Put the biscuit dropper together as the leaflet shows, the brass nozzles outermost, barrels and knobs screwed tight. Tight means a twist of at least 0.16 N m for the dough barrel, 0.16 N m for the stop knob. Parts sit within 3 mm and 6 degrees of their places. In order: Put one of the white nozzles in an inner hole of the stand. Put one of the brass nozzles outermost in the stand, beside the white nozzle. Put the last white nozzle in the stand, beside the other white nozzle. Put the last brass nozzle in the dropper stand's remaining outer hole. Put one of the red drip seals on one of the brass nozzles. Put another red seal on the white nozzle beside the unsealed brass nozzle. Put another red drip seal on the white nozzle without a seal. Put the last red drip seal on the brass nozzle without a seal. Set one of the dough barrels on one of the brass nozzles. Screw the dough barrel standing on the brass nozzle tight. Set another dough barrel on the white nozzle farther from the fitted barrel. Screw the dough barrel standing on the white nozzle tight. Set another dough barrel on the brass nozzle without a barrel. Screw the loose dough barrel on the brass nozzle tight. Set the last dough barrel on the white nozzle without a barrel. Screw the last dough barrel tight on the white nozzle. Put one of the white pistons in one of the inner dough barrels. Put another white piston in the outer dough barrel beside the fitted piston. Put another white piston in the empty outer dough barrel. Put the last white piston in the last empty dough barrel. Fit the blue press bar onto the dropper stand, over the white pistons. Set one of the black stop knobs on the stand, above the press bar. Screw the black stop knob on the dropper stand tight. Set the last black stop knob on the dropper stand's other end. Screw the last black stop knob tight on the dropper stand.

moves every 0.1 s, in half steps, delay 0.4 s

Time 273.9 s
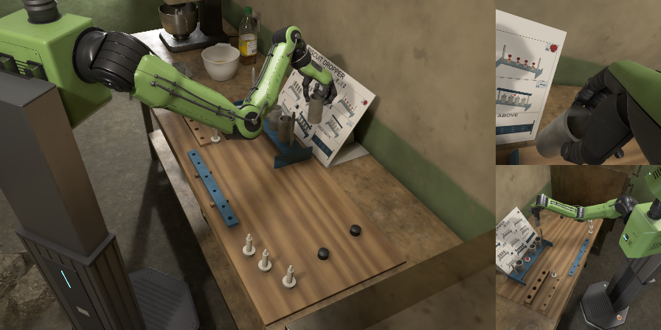C542 R553674531500600499599500487039t515520624i524574625m506574625r490543556e498658474

R499498498 B500500543
B500500533
R501498497 B500500521
B500500510
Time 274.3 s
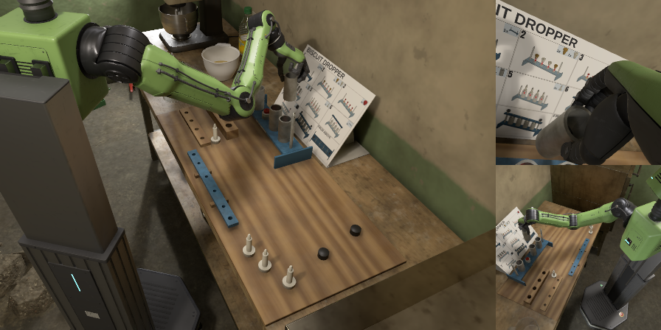C542 R536674560501600499600500506039t515520624i524574625m506574625r490543556e492658494

R501500497
hold
R500498500
hold
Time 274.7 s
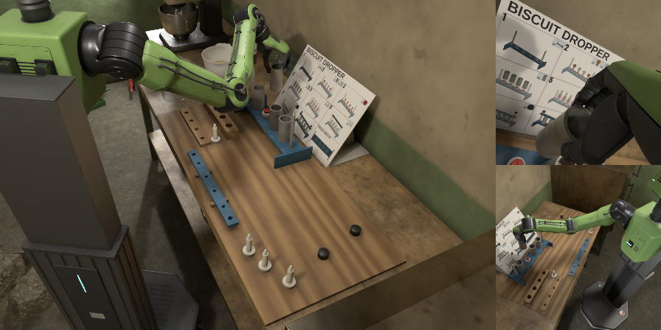C542 R528674570501600499599499513039t515520624i524574625m506574625r490543556e489658501

R498498501500500500500
hold
hold
R492520502500496500500
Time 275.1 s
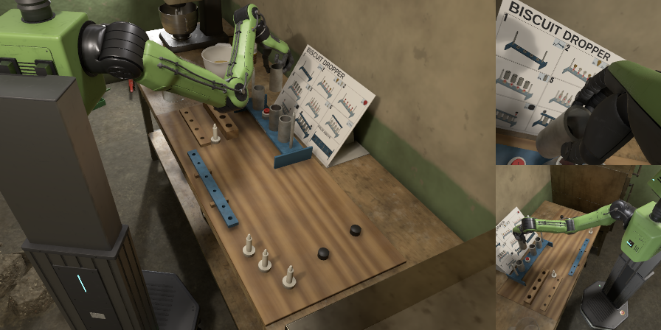C542 R528674570501600499599499513039t515520624i524574625m506574625r490543556e489658502

R482544505500490500500
R477562507498486501500
R475568508498484501500
R477564507498484501500
R481556507500486500500
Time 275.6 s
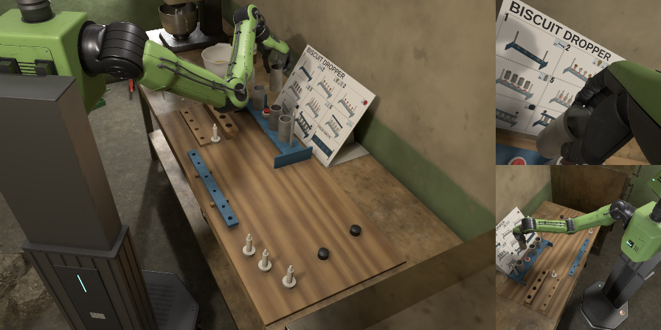C542 R527677570501600499599499515039t515520624i524574625m506574625r490543556e488661500

R489544505500490500500
R493532504500494500500
R496516502
R498504501
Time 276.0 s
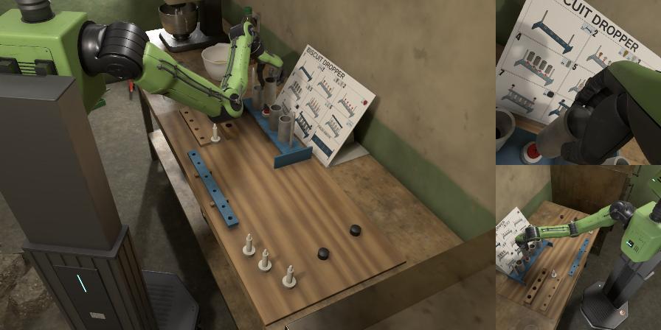C542 R523689572500600498597500525039t515520624i524574625m506574625r490543556e484665497

hold
R497498499500500500500
R497500499
R498504501
